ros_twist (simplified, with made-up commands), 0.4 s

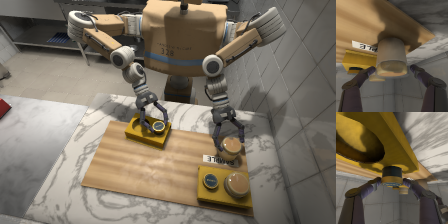R 508 -31 77, 54 51 -67, -69 72 0, 44, tips 0 -31 146, 0 30 146. L 541 263 80, 61 39 -69, -53 85 1, 80, tips 0 50 146, 0 -46 147. Base. Camera 883 75 662, -61 -11 -78, -17 98 0

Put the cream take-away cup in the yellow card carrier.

right_twist: {linear: {x: -0.002, y: 0.000, z: -0.028}, angular: {x: 0.00, y: 0.00, z: 0.00}}
right_gripper: {position: 0.029}
right_thumb: {thumb_x: 0.000, thumb_y: 0.000, thumb_z: 0.000}
right_index: {index_x: 0.000, index_y: 0.000, index_z: 0.000}
left_twist: {linear: {x: 0.002, y: 0.001, z: -0.005}, angular: {x: -0.01, y: 0.01, z: 0.01}}
left_gripper: {position: 0.069}
left_thumb: {thumb_x: 0.000, thumb_y: -0.006, thumb_z: 0.000}
left_index: {index_x: 0.000, index_y: 0.010, index_z: 0.000}
cmd_vel: {linear: {x: 0.000, y: 0.000}, angular: {z: 0.000}}
